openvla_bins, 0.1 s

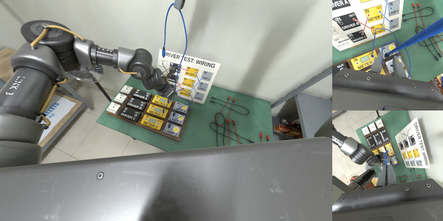R 37 -296 303, -22 35 91, 52 -74 41, 3. L 44 -96 631, 46 15 88, 55 73 -41, 30. Base. Camera 733, 0 -49 -87

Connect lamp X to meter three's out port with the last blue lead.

128 128 128 128 128 128 1 129 128 128 128 128 128 69 128 128 128
